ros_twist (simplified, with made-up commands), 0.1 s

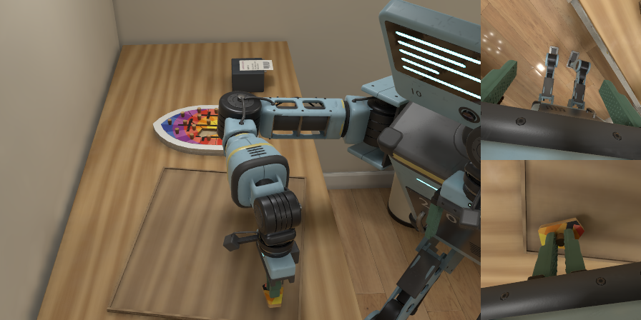R 491 -176 55, 0 0 -100, -46 -89 0, 11. L 350 107 290, 0 0 -100, 0 -100 0, 110. Base. Camera 1004 322 915, -52 -61 -60, -76 66 -1

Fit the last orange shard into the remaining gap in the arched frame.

right_twist: {linear: {x: -0.049, y: -0.108, z: 0.059}, angular: {x: 0.00, y: -0.02, z: 0.47}}
right_gripper: {position: 0.006}
left_twist: {linear: {x: 0.000, y: 0.000, z: 0.000}, angular: {x: 0.00, y: 0.00, z: 0.00}}
left_gripper: {position: 0.110}
cmd_vel: {linear: {x: 0.000, y: 0.000}, angular: {z: 0.00}}
